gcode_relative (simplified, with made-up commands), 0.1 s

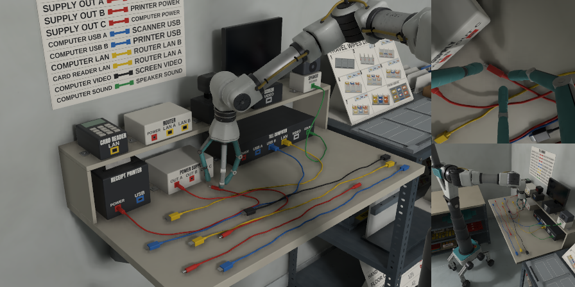R 597 -365 881, 7 -1 -100, -99 11 -7, 35, tips 0 -40 200, 13 8 199, -13 8 199. Base. Camera 107 860 1621, 35 -84 -42, -93 -38 -1

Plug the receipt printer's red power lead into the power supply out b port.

G91 G1 X-0.5 Y-0.1 Z-4.1 A0.0 B0.3 C0.0 S34.7
